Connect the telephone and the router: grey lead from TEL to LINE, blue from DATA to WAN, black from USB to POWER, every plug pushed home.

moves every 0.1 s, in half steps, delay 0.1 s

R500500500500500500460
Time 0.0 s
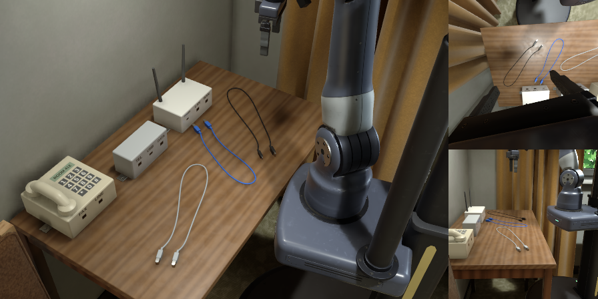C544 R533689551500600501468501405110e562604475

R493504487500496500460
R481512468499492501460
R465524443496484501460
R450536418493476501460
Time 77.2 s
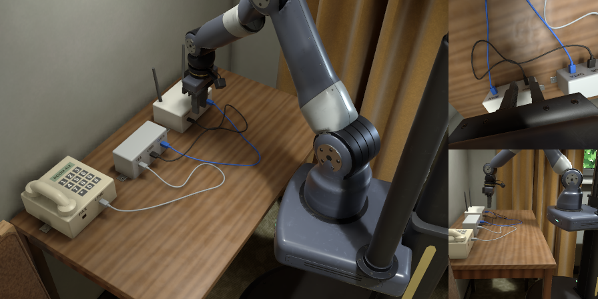C544 R488739544496600503446500416026e532621497

R540442476500500500500
R530460482
R517476489
R509488495
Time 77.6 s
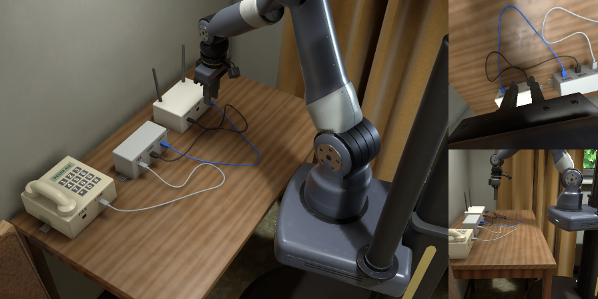C544 R494730540495600504447501416026e539615491

R503494497
R501498499
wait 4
R500500500
R499500501
hold
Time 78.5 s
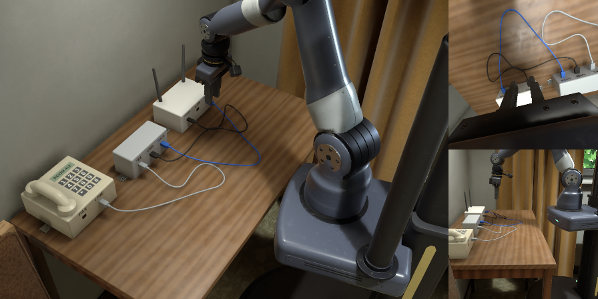C544 R495729540496600503446501416026e540614490

hold
hold
hold
hold
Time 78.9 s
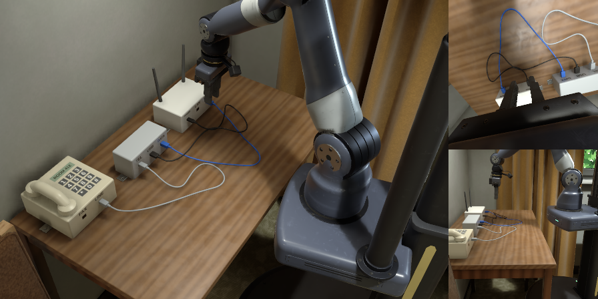C544 R494729540496600503446501416026e540614490

hold
hold
hold
hold
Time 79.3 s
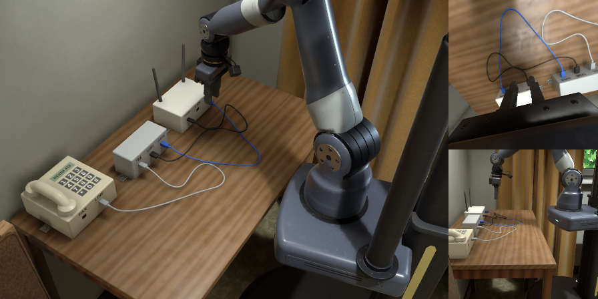C544 R494729540496600503446501416026e540614490

done
